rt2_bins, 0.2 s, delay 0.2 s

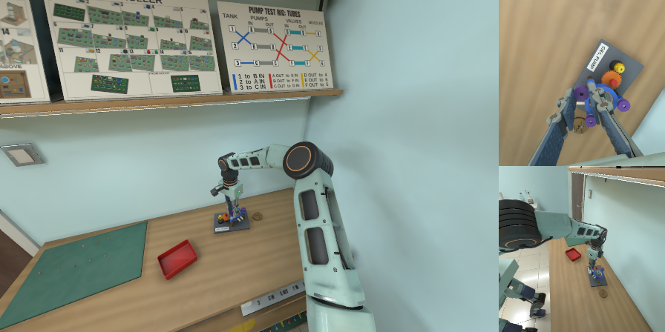R 593 179 920, -1 0 -100, 63 78 -1, 23. Base. Camera 10 130 1535, 85 -5 -52, -6 -100 0

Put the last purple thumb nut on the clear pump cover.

0 133 130 122 128 128 183 254 128 128 128
